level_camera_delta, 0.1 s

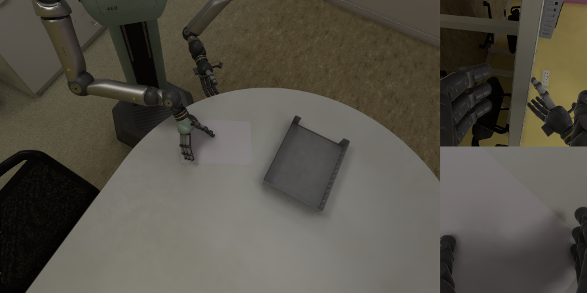R -9 1162 535, 49 71 -51, -64 -10 -76, 126, tips 0 -76 145, 23 74 147, 0 74 147, -23 74 146. L 44 1200 844, 37 20 -91, 8 -98 -19, 98, tips 0 83 142, 23 -33 147, 0 -33 147, -23 -33 147. Camera 1934, 6 91 42, 100 -6 0

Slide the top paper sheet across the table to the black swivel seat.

R513502542499490501500t500499500i500500500m500500500r500499501 L500500500500500500499t500500500i500500500m500500500r500500500
